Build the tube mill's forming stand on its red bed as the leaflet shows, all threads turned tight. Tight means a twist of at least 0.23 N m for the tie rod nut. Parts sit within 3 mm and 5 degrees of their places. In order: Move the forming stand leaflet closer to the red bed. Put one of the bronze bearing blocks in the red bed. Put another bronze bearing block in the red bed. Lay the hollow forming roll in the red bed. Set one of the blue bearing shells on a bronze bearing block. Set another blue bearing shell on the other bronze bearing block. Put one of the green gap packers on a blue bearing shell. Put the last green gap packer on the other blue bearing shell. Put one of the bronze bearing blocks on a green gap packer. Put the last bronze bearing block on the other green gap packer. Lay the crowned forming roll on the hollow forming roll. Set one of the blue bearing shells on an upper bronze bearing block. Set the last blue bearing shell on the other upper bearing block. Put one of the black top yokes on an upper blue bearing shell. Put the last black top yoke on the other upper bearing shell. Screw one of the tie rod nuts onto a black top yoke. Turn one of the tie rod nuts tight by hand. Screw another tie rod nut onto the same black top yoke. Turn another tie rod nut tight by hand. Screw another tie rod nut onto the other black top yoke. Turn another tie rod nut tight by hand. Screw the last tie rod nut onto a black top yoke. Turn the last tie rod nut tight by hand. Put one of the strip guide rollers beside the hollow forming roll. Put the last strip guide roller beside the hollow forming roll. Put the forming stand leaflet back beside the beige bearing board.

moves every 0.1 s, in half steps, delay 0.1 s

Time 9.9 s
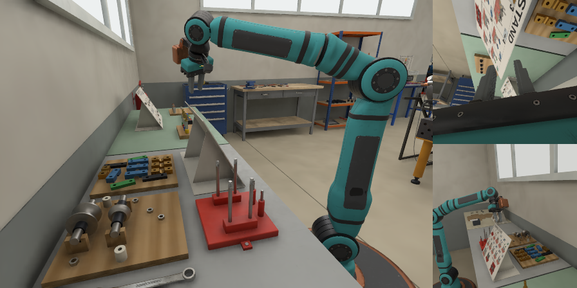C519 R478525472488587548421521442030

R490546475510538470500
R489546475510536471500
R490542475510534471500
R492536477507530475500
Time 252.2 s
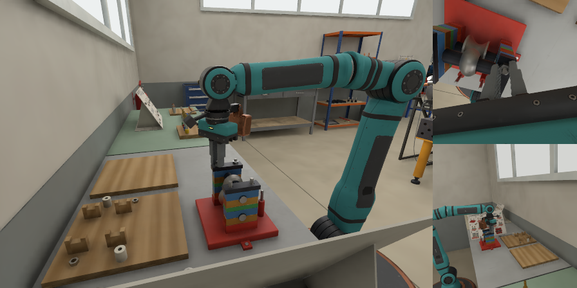C519 R500570400500600500431500572016

hold
hold
R502498501500500500510
R502498501500500500509
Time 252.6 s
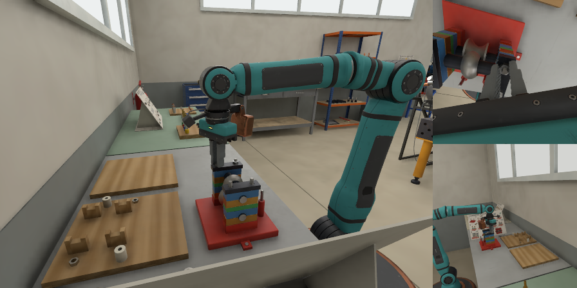C519 R500570400500600500434500575016

hold
hold
R502498501500498500500
R502498501500466500500
R502498501500422500500
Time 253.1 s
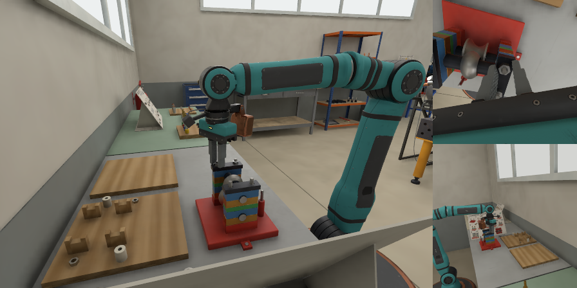C519 R500570400500600500434500575025

R503498500500384500500
R503498500500370500500
R503498501500366500500
R502498499500366500500
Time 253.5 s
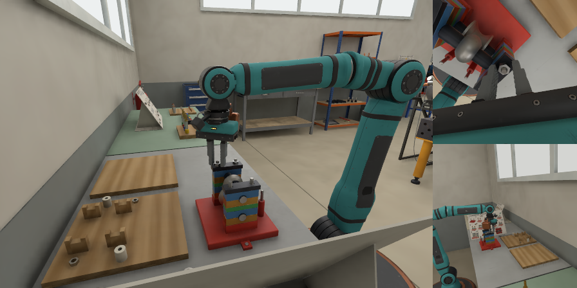C519 R500570400500600500403500526025

R502498500500366500500
R502498500500366502500
R502498501499366502500
R503496499502366501500
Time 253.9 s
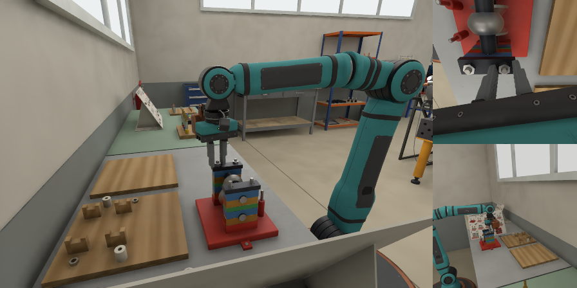C519 R500570400500600500416500446025

R503498500501366501500
R503498501500366500500
R503498501500366500500
R502498502500366500500
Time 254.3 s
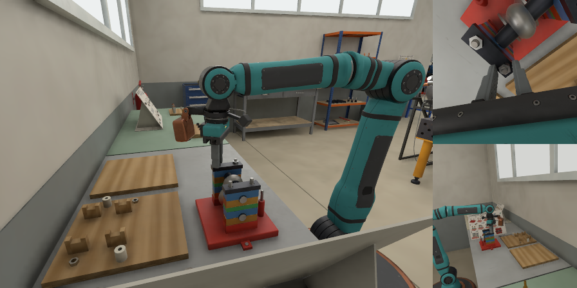C519 R500570400500600500483500401025

R502498500500366500500
R502498500500366500500
R502498501498366499500
R502498501498366499500
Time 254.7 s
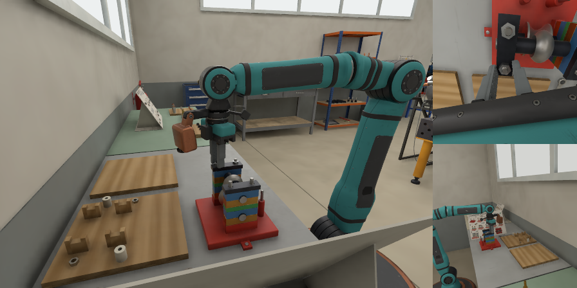C519 R500570400500600501561501421025

R501498502500366500500
R501498502500366500500
R502498499500366500500
R502498500500366500500
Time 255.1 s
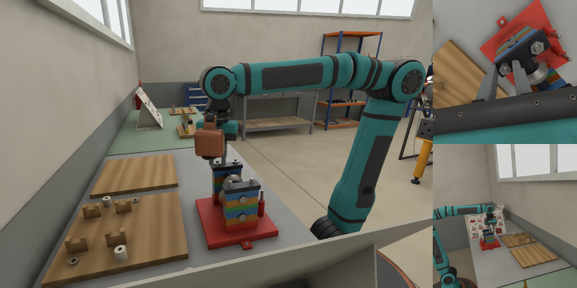C519 R500570400500600500600500492025

R502498500500366500500
R502498501500366500500
R502498501501366498500
R500498500501390499500
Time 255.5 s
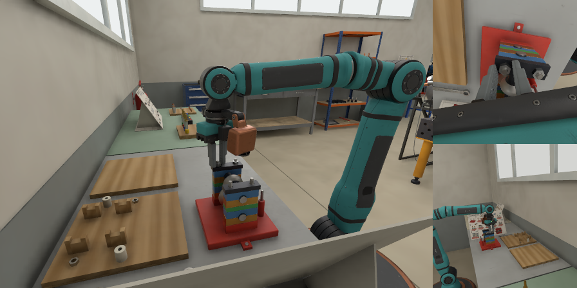C519 R500570400499600500573501568025

R502498499502436499500
R502498499500474500500
hold
hold
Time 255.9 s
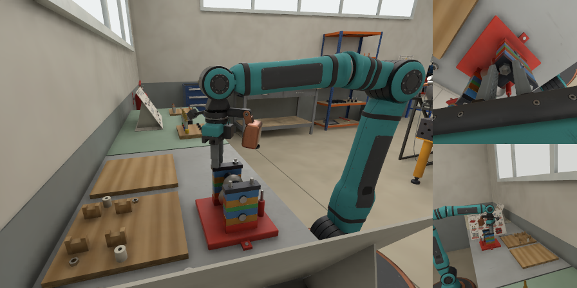C519 R500570400500600500532500595025

hold
R503498501500502500475
hold
hold
